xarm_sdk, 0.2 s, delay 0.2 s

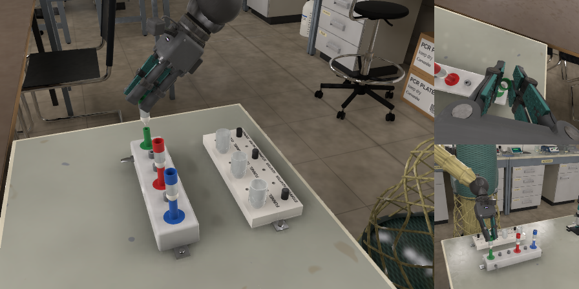R 918 46 163, 67 16 -73, 24 -97 1, 18. Camera 843 707 497, -9 -82 -57, -99 11 1
arm.set_servo_cartesian([917.7, 46.2, 162.7, 179.5, -43.3, 14.0])
arm.set_gripper_position(138)

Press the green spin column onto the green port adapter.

arm.set_servo_cartesian([919.3, 46.9, 155.5, 179.5, -43.3, 14.1])
arm.set_gripper_position(0)
